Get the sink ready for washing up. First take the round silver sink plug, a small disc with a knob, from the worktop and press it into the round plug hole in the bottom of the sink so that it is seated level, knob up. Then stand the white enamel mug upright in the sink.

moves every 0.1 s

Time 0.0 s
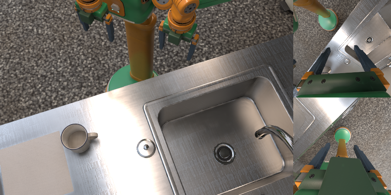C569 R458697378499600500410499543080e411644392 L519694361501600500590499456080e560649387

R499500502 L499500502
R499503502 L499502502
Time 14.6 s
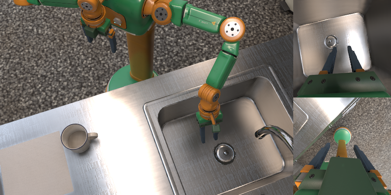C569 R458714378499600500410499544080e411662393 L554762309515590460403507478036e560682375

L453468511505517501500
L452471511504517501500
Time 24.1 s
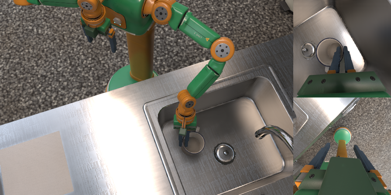C569 R458714378499600500410499543080e411662393 L534782307505588453401510507022e556698367

L496490506
L498471509
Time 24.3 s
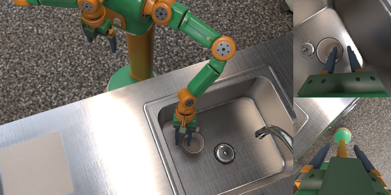C569 R458714378499600500410499544080e411662393 L534779308504588453401509507033e556696367

L500456510
L502448510
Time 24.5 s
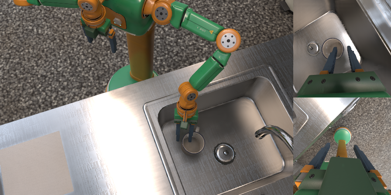C569 R458714378499600500410499543080e411662393 L534771310505588452401509507033e559691370

L502447508
L502452505
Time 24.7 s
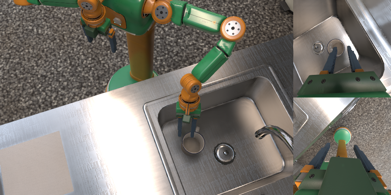C569 R458714378499600500410499544080e411662393 L534757312504588453401509507033e561684375

L501464502
L500475501
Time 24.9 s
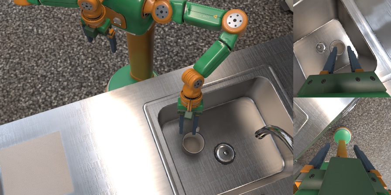C569 R458714378499600500410499544080e411662393 L534750312504588453401509507033e561681378

L499487501
hold
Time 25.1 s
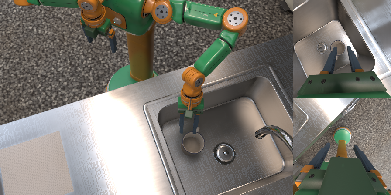C569 R458714378499600500410499543080e411662393 L534748312504588453401509508033e562680379

L500499501500501500500
hold
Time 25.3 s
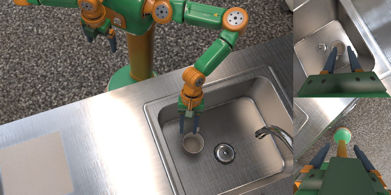C569 R458714378499600500410499543080e411662393 L534748312504588453401508508033e562680379

hold
hold
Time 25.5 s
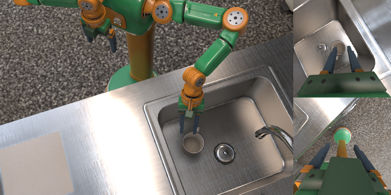C569 R458714378499600500410499543080e411662393 L534748312504588453401508508033e562680379

hold
hold
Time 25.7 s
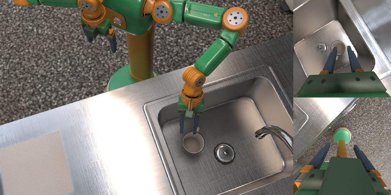C569 R458714378499600500410499543080e411662393 L534748312504588453401508508033e562680379

hold
hold
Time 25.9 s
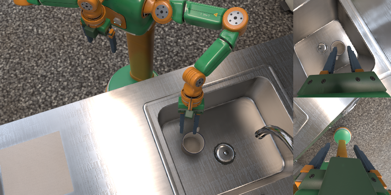C569 R458714378499600500410499544080e411662393 L534748312504588453401508508033e562680379

hold
hold
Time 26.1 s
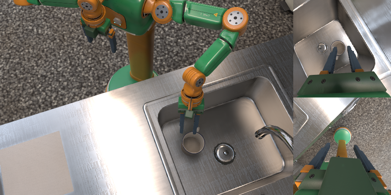C569 R458714378499600500410499544080e411662393 L534748312504588453401508508033e562680379

done
